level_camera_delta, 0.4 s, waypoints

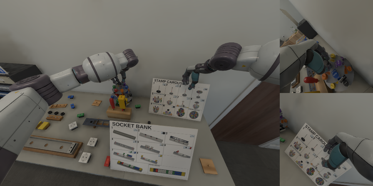R 317 369 491, 0 100 -1, -8 1 100, 35, tips 21 30 153, 34 86 155, 9 86 155. L -161 444 619, 1 100 1, 94 0 -33, 22, tips 21 -38 153, 34 -78 155, 9 -84 154. Base. Head 0 42. Camera 1457, 0 67 74, 100 0 0

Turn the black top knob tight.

R500500500500500500501t500500500i500500500m500500500 L500500500500508500483t501494498i499504499m500504499 B500500500
